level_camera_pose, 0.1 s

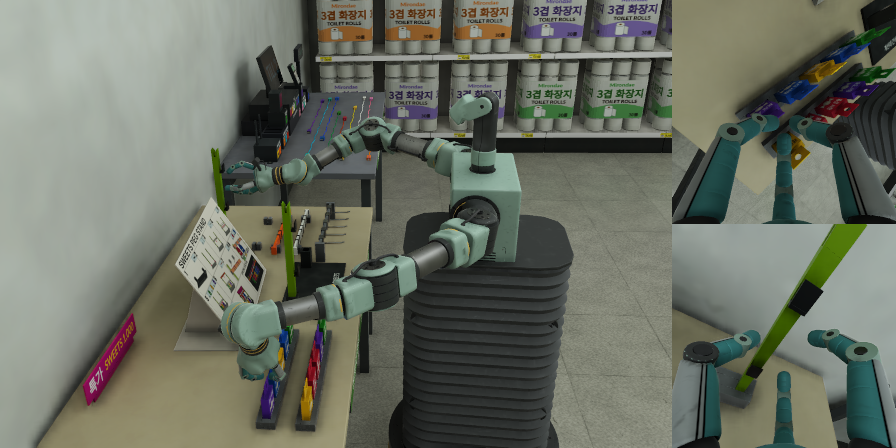R -379 829 2045, -98 17 10, 10 -1 99, 62, tips 0 -39 146, 34 20 147, -34 19 146. L -185 920 1157, 5 87 49, 9 -49 87, 15, tips 0 16 146, 13 -7 146, -13 -8 146. Base. Camera 1052, -1 44 90, 100 3 0
R405707761402517510510499599062t500500500i500500500m500500500 L454730539505587549509451587015t500500500i500500500m500500500 B500500500

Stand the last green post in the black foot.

R399708762402517510510500599062i500501500
